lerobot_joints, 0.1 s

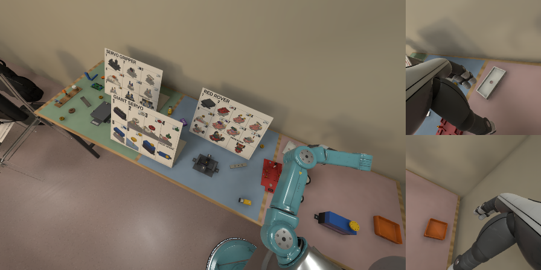R joints 141 48 -79 95 91 -101 47, 516 -252 421, 0 0 -100, 100 0 0, 96, tips 15 -12 123, 21 106 124, 4 106 125. L joints 113 27 -100 75 67 -106 126, 640 265 147, 8 -1 -100, -16 -99 0, 76, tips 15 -1 124, 24 -92 125, 6 -92 125. Torso joints 192. Base. Camera -123 452 949, 40 33 -86, 74 -67 9
{"right_j1.pos": 140.6, "right_j2.pos": 48.1, "right_j3.pos": -78.6, "right_j4.pos": 94.7, "right_j5.pos": 90.9, "right_j6.pos": -101.3, "right_j7.pos": 46.7, "right_grip.pos": 100, "right_thumb_x.pos": 15.0, "right_thumb_y.pos": -12.0, "right_thumb_z.pos": 123.1, "right_index_x.pos": 21.2, "right_index_y.pos": 105.6, "right_index_z.pos": 124.2, "right_middle_x.pos": 4.0, "right_middle_y.pos": 106.2, "right_middle_z.pos": 125.3, "left_j1.pos": 113.1, "left_j2.pos": 26.9, "left_j3.pos": -99.8, "left_j4.pos": 75.2, "left_j5.pos": 67.2, "left_j6.pos": -106.0, "left_j7.pos": 126.1, "left_grip.pos": 79, "left_thumb_x.pos": 15.3, "left_thumb_y.pos": -1.3, "left_thumb_z.pos": 124.4, "left_index_x.pos": 23.7, "left_index_y.pos": -92.0, "left_index_z.pos": 125.3, "left_middle_x.pos": 6.1, "left_middle_y.pos": -92.1, "left_middle_z.pos": 125.2, "t1.pos": 191.7, "forward.pos": 0.0, "left.pos": 0.0, "turn_left.pos": 0.0}

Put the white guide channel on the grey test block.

{"right_j1.pos": 140.5, "right_j2.pos": 48.1, "right_j3.pos": -78.6, "right_j4.pos": 94.7, "right_j5.pos": 90.9, "right_j6.pos": -101.3, "right_j7.pos": 46.7, "right_grip.pos": 100, "right_thumb_x.pos": 15.0, "right_thumb_y.pos": -11.9, "right_thumb_z.pos": 123.1, "right_index_x.pos": 21.2, "right_index_y.pos": 105.6, "right_index_z.pos": 124.3, "right_middle_x.pos": 4.0, "right_middle_y.pos": 106.1, "right_middle_z.pos": 125.3, "left_j1.pos": 112.3, "left_j2.pos": 29.0, "left_j3.pos": -102.1, "left_j4.pos": 68.9, "left_j5.pos": 69.6, "left_j6.pos": -106.9, "left_j7.pos": 126.7, "left_grip.pos": 79, "left_thumb_x.pos": 15.5, "left_thumb_y.pos": -1.6, "left_thumb_z.pos": 124.4, "left_index_x.pos": 23.7, "left_index_y.pos": -92.7, "left_index_z.pos": 125.7, "left_middle_x.pos": 6.1, "left_middle_y.pos": -92.9, "left_middle_z.pos": 125.3, "t1.pos": 192.1, "forward.pos": -0.2, "left.pos": 0.2, "turn_left.pos": 0.0}
